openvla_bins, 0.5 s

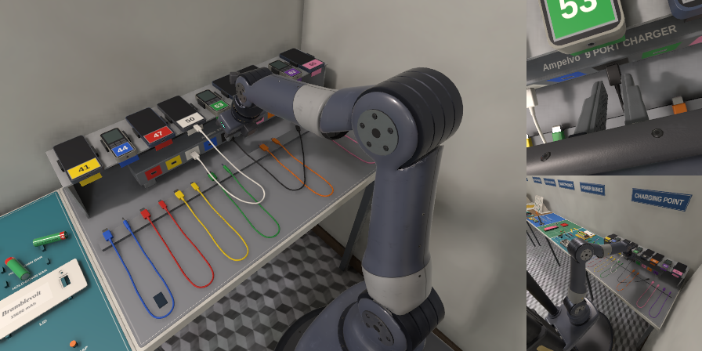R -82 -112 832, -31 30 90, 77 -48 42, 19. Base. Camera 597, -2 -68 -73

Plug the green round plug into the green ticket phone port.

144 153 74 128 128 128 39 128 128 128
